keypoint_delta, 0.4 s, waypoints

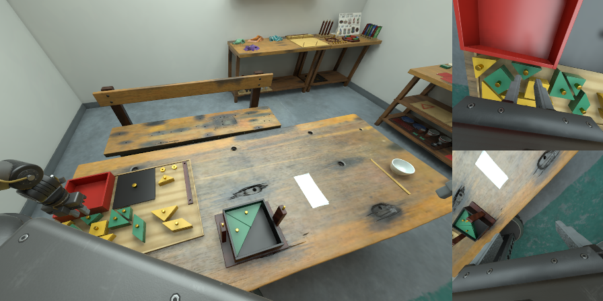R 549 339 162, 0 100 0, 96 0 -28, 110. L -602 686 269, 0 100 0, 97 0 25, 28. Base. Head 16 48. Camera 1548, 0 74 67, 100 0 0

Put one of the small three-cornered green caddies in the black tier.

R500500500 L493500500499501501499501500 B500500500
